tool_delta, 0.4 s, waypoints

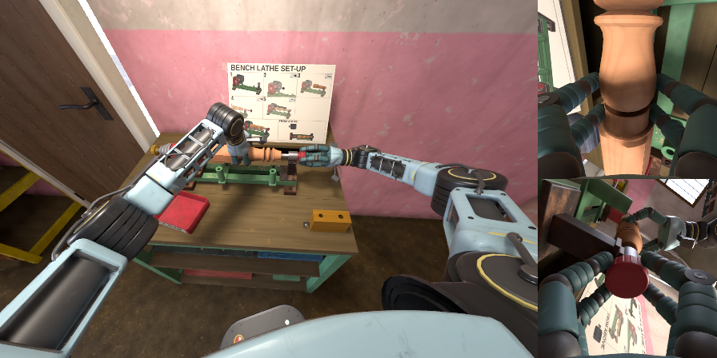R 123 441 483, -100 1 5, -3 -86 -50, 26, tips 19 -21 131, 19 21 131, -19 22 131, -19 -22 131. L -88 435 493, 8 88 46, -5 47 -88, 46, tips 18 31 131, 19 -31 131, -19 -28 131, -19 28 130. Base. Head -16 49. Camera 587, 0 76 65, 100 0 0

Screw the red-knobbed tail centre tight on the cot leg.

R500501501501499509479t500509497i500486495m500486495r500515494 L497500499500499500485t500477494i501537485m501534486r501466486 B500500500
